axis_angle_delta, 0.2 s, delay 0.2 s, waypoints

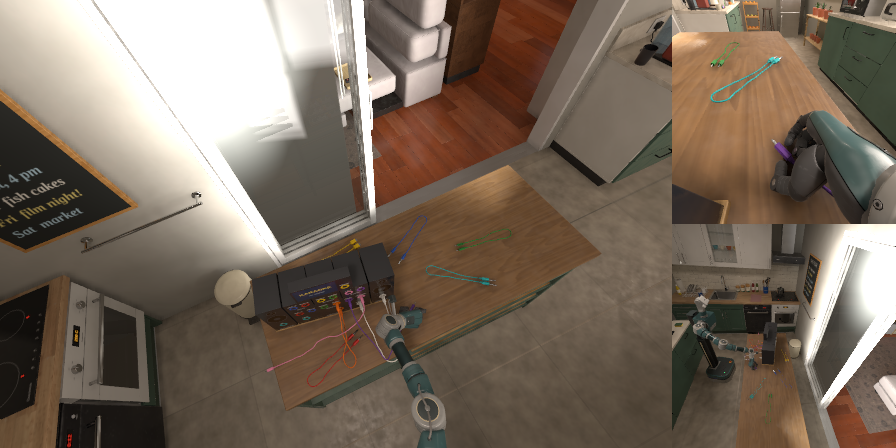R 766 -332 847, 54 -14 -83, -24 -97 0, 13, tips 17 27 106, 17 67 108, 6 43 74, -10 40 66, -21 39 60. Base. Camera 400 -139 2213, 54 4 -84, -14 -98 -14

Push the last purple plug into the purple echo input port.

position: 0.0 0.0 -0.1; rotation: -0.64 0.76 0.06 0.5; gripper: 0.3; thumb: 0.0 0.5 0.0; index: 0.0 -1.0 0.0; middle: 0.0 0.0 0.0; ring: 0.0 0.0 0.0; little: 0.0 0.0 0.0
base: 0.1 0.0 0.0
